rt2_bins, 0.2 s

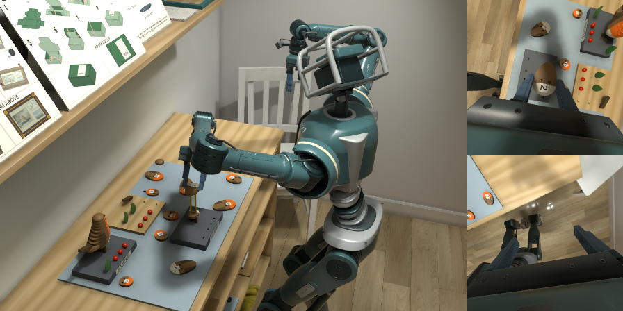R 287 -302 1187, 0 0 -100, 0 -100 0, 110. L 403 283 1029, -8 47 -88, 99 16 0, 44. Base. Camera -300 1431 1979, 37 -76 -53, -89 -45 2

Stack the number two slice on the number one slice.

0 128 128 128 128 128 128 0 128 128 112 128 128 128 175 128 128 128
